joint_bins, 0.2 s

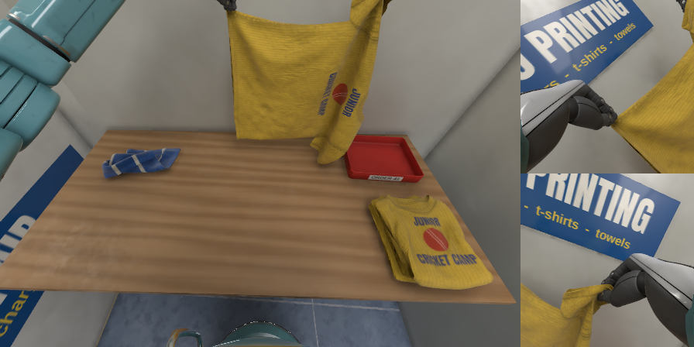R joints 108 48 -72 86 61 -58 59, 668 -256 511, 50 33 -80, 86 -23 45, 0, tips 14 39 125, 22 49 125, 4 46 125. L joints 98 17 -59 56 68 -46 5, 737 70 462, 47 -29 -83, -71 43 -56, 0, tips 14 -47 123, 22 -49 125, 4 -46 124. Torso joints 329. Base. Head 0 50. Camera 138 0 580, 64 0 -77, 0 -100 0

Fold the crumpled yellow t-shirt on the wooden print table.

132 116 126 106 132 137 112 0 128 128 128 128 128 128 128 128 128 128 126 131 116 134 132 115 0 128 128 128 128 128 128 128 128 128 128 128 128 128 128 128
